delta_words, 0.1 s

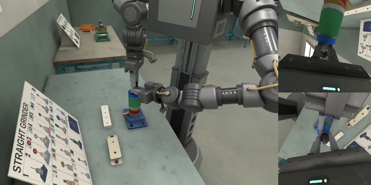R -13 394 671, 1 100 0, -34 0 -94, 28. L -9 428 668, -69 26 67, -70 0 -72, 22. Base. Camera 607, 1 55 83, 100 -2 0

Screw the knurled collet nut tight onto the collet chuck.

R right 0 cw 11 close 10 L right 0 tipaway 0 close 22 B500500500
